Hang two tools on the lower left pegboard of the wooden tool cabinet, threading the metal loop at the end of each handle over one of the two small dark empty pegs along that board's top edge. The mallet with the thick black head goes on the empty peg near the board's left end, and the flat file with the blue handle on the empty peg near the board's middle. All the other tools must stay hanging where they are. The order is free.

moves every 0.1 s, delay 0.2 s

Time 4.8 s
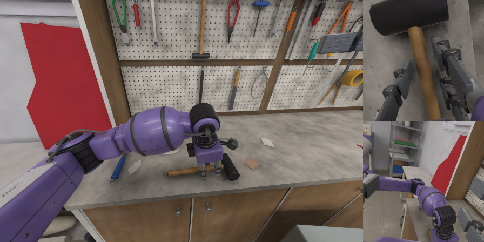C529 R541491281404507525526501597128e628566268 L526596332520596521510520402038e432558310

hold
hold
L500501501500500500472
hold
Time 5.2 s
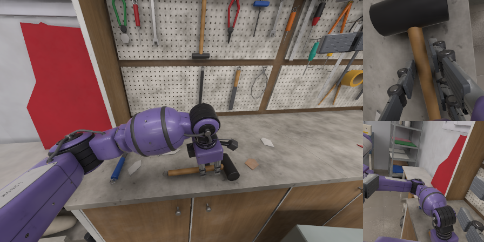C529 R541491281404507525526501597128e628566268 L526597332519596522510520403028e432558310

hold
L500500500
hold
L500495500
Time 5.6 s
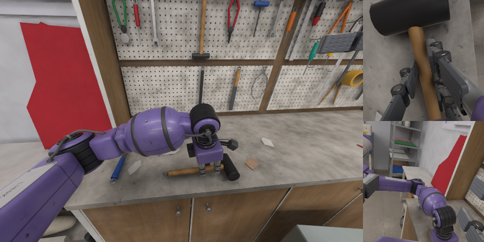C529 R541491281404507525526501597128e628566267 L526597332519596522510520403021e432558310

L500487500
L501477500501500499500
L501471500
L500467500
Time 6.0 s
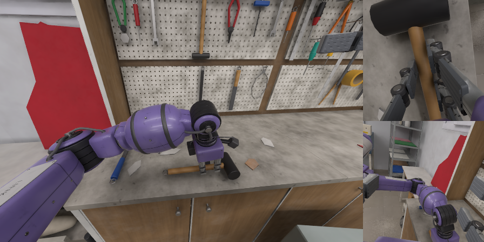C529 R541491281404507525526501597128e628566267 L526592332519596522510520403021e433555311

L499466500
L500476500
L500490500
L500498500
